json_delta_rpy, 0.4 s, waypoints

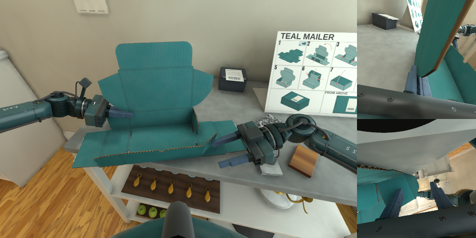R 370 -114 48, -11 93 -35, -99 -12 -1, 58. L 515 165 69, 10 -96 -26, -99 -11 3, 3. Base. Head 0 42. Camera 113 0 407, 74 0 -67, 0 -100 0

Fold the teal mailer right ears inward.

{"right": {"position": {"x": -17.7, "y": 67.4, "z": 0.0}, "rotation": {"roll": -0.1, "pitch": 0.0, "yaw": -0.1}}, "left": {"position": {"x": -0.5, "y": -1.1, "z": 0.0}, "rotation": {"roll": 0.0, "pitch": -0.1, "yaw": -0.2}, "grip": 0.00}, "base": {"forward": -0.1, "left": 0.0, "turn_left": 0.0}, "head": {"pan": -0.1, "tilt": -0.1}}
